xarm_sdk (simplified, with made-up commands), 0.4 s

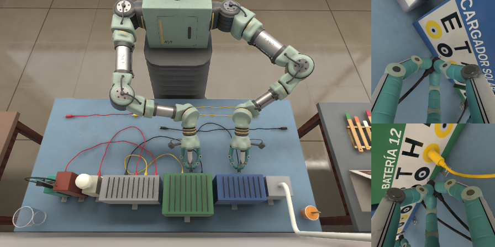R 616 64 59, 79 6 -61, -61 8 -79, 6, tips 0 -8 144, 13 4 145, -11 3 146. L 615 280 59, 78 0 -63, 63 0 78, 7, tips 0 10 145, 12 -4 146, -12 -4 146. Base. Camera 861 31 1007, -44 1 -90, 0 100 1
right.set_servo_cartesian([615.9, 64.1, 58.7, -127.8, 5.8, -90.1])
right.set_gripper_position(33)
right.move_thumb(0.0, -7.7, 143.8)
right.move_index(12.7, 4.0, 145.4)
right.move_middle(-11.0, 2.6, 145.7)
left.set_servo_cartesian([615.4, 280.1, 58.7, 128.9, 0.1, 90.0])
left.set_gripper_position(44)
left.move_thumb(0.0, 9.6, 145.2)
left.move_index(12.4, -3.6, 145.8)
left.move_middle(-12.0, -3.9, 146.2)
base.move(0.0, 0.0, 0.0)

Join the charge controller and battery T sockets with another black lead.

right.set_servo_cartesian([635.9, 68.9, 56.3, -128.1, 5.0, -90.1])
right.set_gripper_position(0)
right.move_thumb(0.0, -6.5, 142.8)
right.move_index(1.7, 1.4, 140.5)
right.move_middle(0.0, 0.6, 139.7)
left.set_servo_cartesian([634.0, 277.6, 54.3, 128.6, 0.0, 90.5])
left.set_gripper_position(0)
left.move_thumb(0.0, 4.1, 142.4)
left.move_index(0.8, -0.3, 140.5)
left.move_middle(0.0, -0.1, 140.7)
